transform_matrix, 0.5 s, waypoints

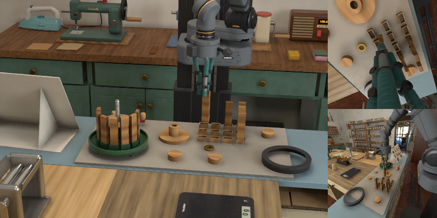R 439 26 189, 0 1 -100, -97 -26 0, 14. Camera 2239 97 894, -91 -11 -40, -12 99 1
matrix: 0.260 -0.966 0.000 0.439 -0.966 -0.260 0.009 0.026 -0.008 -0.003 -1.000 0.189; gripper: 0.014

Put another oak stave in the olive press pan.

matrix: -0.306 -0.952 0.006 0.480 -0.952 0.306 -0.002 -0.110 0.000 -0.006 -1.000 0.203; gripper: 0.009
